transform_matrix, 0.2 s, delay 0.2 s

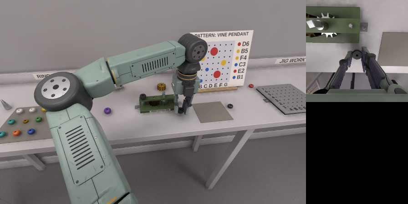R 669 -116 37, 0 0 -100, 13 -99 0, 25. Camera 240 0 445, 76 0 -66, -1 -100 0
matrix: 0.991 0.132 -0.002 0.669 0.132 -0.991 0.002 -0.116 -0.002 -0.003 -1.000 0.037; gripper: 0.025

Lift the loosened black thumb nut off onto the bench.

matrix: 0.991 0.133 0.002 0.669 0.133 -0.991 0.003 -0.116 0.002 -0.002 -1.000 0.021; gripper: 0.000
